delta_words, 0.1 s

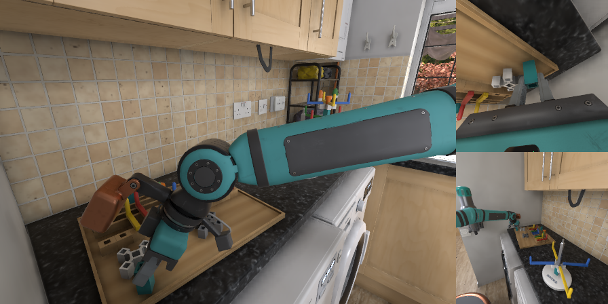R -153 312 293, -55 83 -6, 9 0 -100, 23. Base. Camera 363, -1 31 95, 100 2 0

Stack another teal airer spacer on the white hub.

R up 10 tipaway 0 close 23 B500500500
